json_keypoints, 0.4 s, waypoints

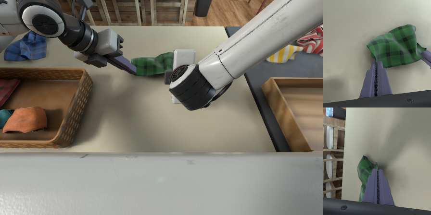R 479 -53 812, 79 0 -62, -62 1 -79, 2. L 491 108 810, 34 -42 -84, -16 -91 39, 3. Base. Head 0 60. Camera 137 0 1145, 50 0 -87, 0 -100 0
{"right": {"points": [384.9, -52.7, 885.5, 486.2, -53.4, 820.2, 472.7, -53.2, 802.9]}, "left": {"points": [450.1, 158.6, 910.7, 488.7, 98.0, 813.9, 492.4, 118.8, 805.1]}, "base": [0.0, 0.0, 0.000], "head": [0.000, 1.046]}

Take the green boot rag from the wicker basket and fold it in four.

{"right": {"points": [388.1, -53.7, 893.1, 487.1, -54.4, 824.5, 474.2, -54.2, 809.0]}, "left": {"points": [450.1, 158.6, 916.7, 488.5, 96.8, 820.5, 492.6, 120.0, 810.6]}, "base": [-0.1, 0.0, 0.000]}
